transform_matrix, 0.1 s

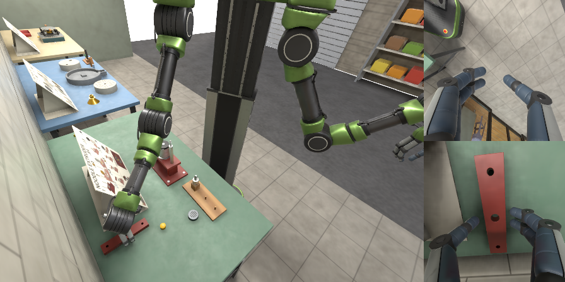R 585 -219 27, -1 0 -100, 51 86 -1, 53, tips 0 -36 146, 12 35 146, -12 35 147. L 84 743 381, 0 0 -100, -26 97 0, 30, tips 0 24 146, 12 -23 147, -12 -23 147. Base. Camera 834 159 856, -73 -18 -65, -31 95 9
right matrix: -0.861 0.508 -0.009 0.585 0.508 0.861 -0.002 -0.219 0.007 -0.007 -1.000 0.027; gripper: 0.053; thumb: 0.000 -0.036 0.146; index: 0.012 0.035 0.146; middle: -0.012 0.035 0.147
left matrix: -0.966 -0.258 0.002 0.084 -0.258 0.966 0.003 0.743 -0.003 0.003 -1.000 0.381; gripper: 0.030; thumb: 0.000 0.024 0.146; index: 0.012 -0.023 0.147; middle: -0.012 -0.023 0.147
base: 0.000 0.000 0.000

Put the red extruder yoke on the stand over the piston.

right matrix: -0.861 0.508 -0.006 0.584 0.508 0.861 -0.002 -0.219 0.004 -0.005 -1.000 0.018; gripper: 0.045; thumb: 0.000 -0.031 0.146; index: 0.012 0.030 0.146; middle: -0.012 0.030 0.147
left matrix: -0.966 -0.258 0.003 0.083 -0.258 0.966 0.004 0.743 -0.004 0.003 -1.000 0.381; thumb: 0.000 0.025 0.146; index: 0.012 -0.023 0.146; middle: -0.012 -0.023 0.146
